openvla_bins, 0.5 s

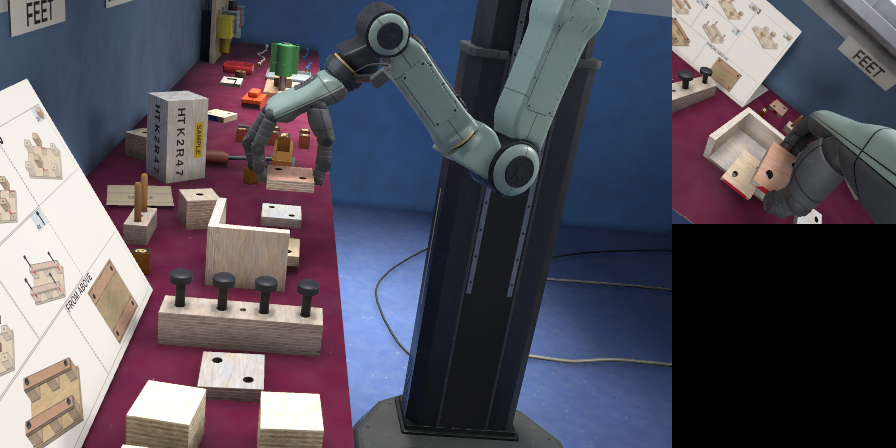R -73 -81 1141, -11 93 35, -99 -6 -13, 67, tips 20 12 149, 27 98 150, 6 98 150, -16 98 145. Base. Camera 478, 11 -93 -35

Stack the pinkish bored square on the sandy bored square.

128 128 128 128 128 128 116 128 128 128 128 128 128 128 128 128 128 128 128 177 128 128
